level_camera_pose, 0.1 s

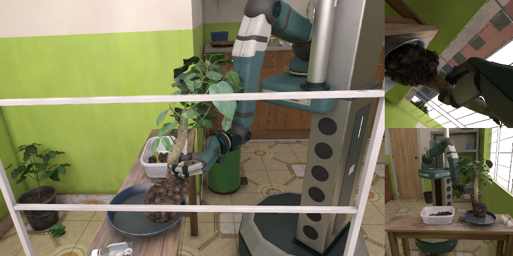R -66 355 615, -99 4 -10, 10 2 -99, 21, tips 15 28 124, 24 65 125, 7 65 125. Camera 509, -2 38 93, 100 4 0
R483589404401504490510502401021t500500500i500500500m500500500

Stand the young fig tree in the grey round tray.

R484589404401504490510501401007t502525492i498488496m499487494
